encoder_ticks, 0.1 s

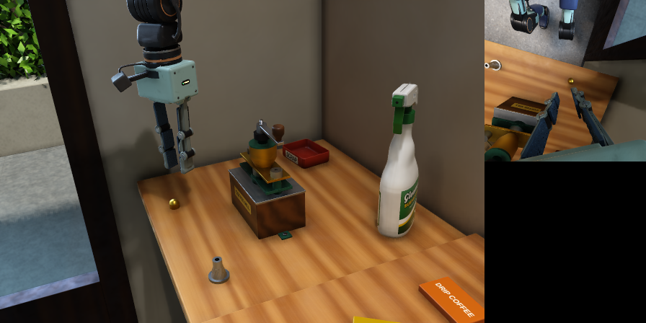R joints -15 23 10 116 -6 42 5, 421 172 107, 0 0 -100, -41 91 0, 31. Torso joints 240. Base. Camera 195 -597 466, 38 82 -43, 89 -45 -7
1875,2308,2162,3367,1981,2522,2101,31,240,0,0,2048

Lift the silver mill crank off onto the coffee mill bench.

1857,2279,2087,3305,2030,2611,2341,31,240,0,0,2048
